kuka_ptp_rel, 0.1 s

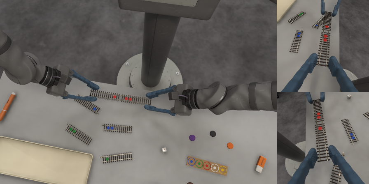R joints -50 142 -4 122 -134 -34 33, 371 -220 85, 0 70 -72, 100 0 0, 29. L joints 104 35 -140 126 -44 -1 -61, 372 -2 85, 0 -76 -64, -100 0 0, 29. Camera 561 -25 838, -28 -3 -96, -15 99 1

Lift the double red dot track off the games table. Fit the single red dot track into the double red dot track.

R: PTP_REL {A1 0.03, A2 -0.35, A3 0.19, A4 0.00, A5 -0.79, A6 0.25, A7 0.55}
R: GRIP(0.4)
L: GRIP(0.0)
